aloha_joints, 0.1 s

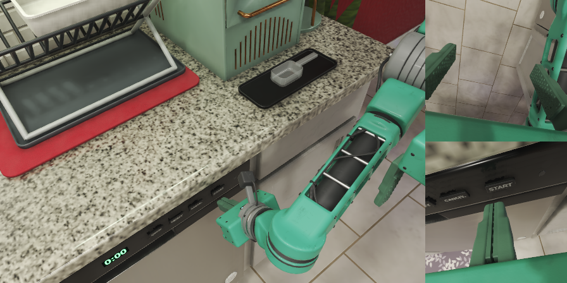R joints -9 3 47 25 91 108 72, 506 -354 818, 0 -82 -57, -100 0 0, 0. L joints -35 -13 91 36 63 -151 98, 400 -45 1043, 0 0 -100, 0 -100 0, 104. Torso joints 340. Camera 733 -21 1466, -37 -56 -74, -80 60 -6
[-0.612, -0.226, 1.583, 0.631, 1.091, -2.634, 1.704, 1.00, -0.155, 0.056, 0.827, 0.440, 1.595, 1.888, 1.258, 0.00, 0.340]

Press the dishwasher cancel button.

[-0.612, -0.225, 1.582, 0.631, 1.092, -2.633, 1.704, 1.00, -0.152, 0.268, 0.669, 0.347, 1.613, 1.853, 1.305, 0.00, 0.340]
